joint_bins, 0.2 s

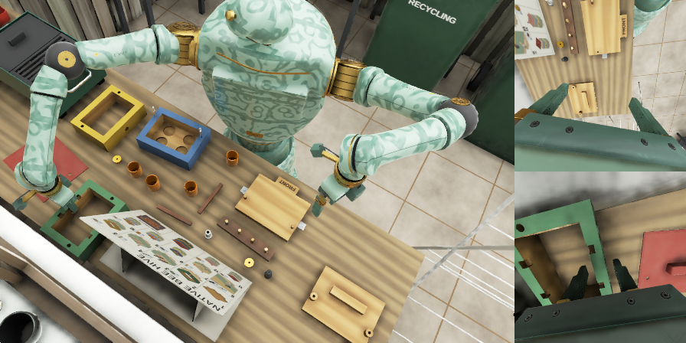R joints -53 128 29 72 141 -68 41, 552 -489 66, 0 0 -100, -33 -94 0, 46. L joints 143 52 -106 108 -104 121 -117, 460 253 330, 0 0 -100, -77 64 0, 110. Torso joints 225. Base. Camera 884 99 1175, -47 -5 -88, -22 97 7

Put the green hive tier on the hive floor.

127 128 128 128 128 129 128 107 128 128 128 128 128 128 128 255 128 128 128 128
